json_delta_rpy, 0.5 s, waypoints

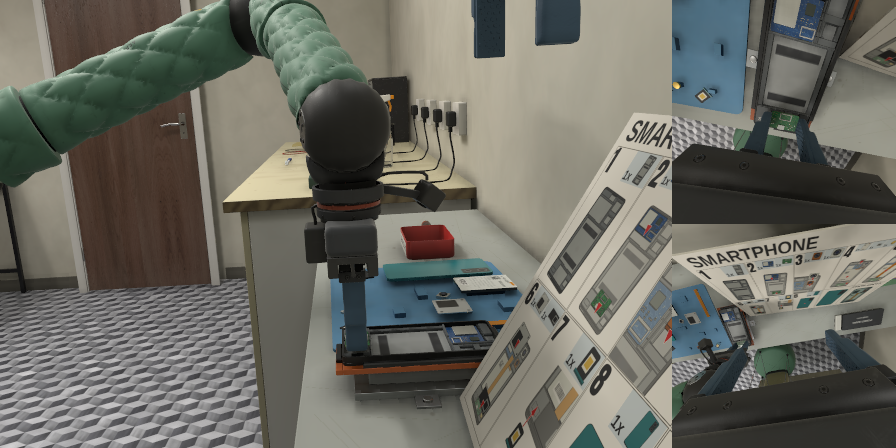R 772 -299 1177, 0 0 -100, 0 -100 0, 110. L 672 -100 908, 0 0 -100, -4 -100 0, 35. Camera 643 -675 1147, 2 98 -22, 100 -4 -6

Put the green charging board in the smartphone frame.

{"right": {"position": {"x": 0.5, "y": 0.2, "z": -0.2}, "rotation": {"roll": -0.1, "pitch": 0.0, "yaw": 0.0}}, "left": {"position": {"x": 0.0, "y": 0.1, "z": -2.0}, "grip": 0.46}}
